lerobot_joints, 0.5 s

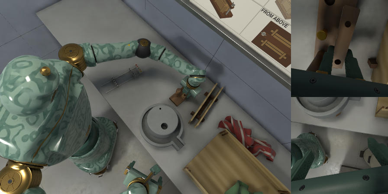R joints 95 48 -68 113 -115 100 -39, 496 -136 237, 12 40 -91, 96 -29 -1, 110. L joints 95 33 -92 53 -121 98 41, 647 323 64, -1 0 -100, 78 -62 -1, 23. Torso joints 238. Base. Camera 480 -137 982, -6 39 -92, 98 20 2
{"right_j1.pos": 95.5, "right_j2.pos": 47.7, "right_j3.pos": -67.9, "right_j4.pos": 112.8, "right_j5.pos": -114.5, "right_j6.pos": 99.9, "right_j7.pos": -39.1, "right_grip.pos": 100, "left_j1.pos": 94.8, "left_j2.pos": 33.5, "left_j3.pos": -92.3, "left_j4.pos": 52.6, "left_j5.pos": -120.8, "left_j6.pos": 97.8, "left_j7.pos": 41.1, "left_grip.pos": 21, "t1.pos": 237.9, "forward.pos": 0.0, "left.pos": 0.0, "turn_left.pos": 0.0}

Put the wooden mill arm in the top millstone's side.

{"right_j1.pos": 95.5, "right_j2.pos": 47.7, "right_j3.pos": -67.9, "right_j4.pos": 112.7, "right_j5.pos": -114.5, "right_j6.pos": 99.9, "right_j7.pos": -39.1, "right_grip.pos": 100, "left_j1.pos": 102.4, "left_j2.pos": 37.8, "left_j3.pos": -93.8, "left_j4.pos": 61.0, "left_j5.pos": -120.8, "left_j6.pos": 104.4, "left_j7.pos": 36.8, "left_grip.pos": 0, "t1.pos": 238.0, "forward.pos": 0.1, "left.pos": 0.1, "turn_left.pos": 0.0}
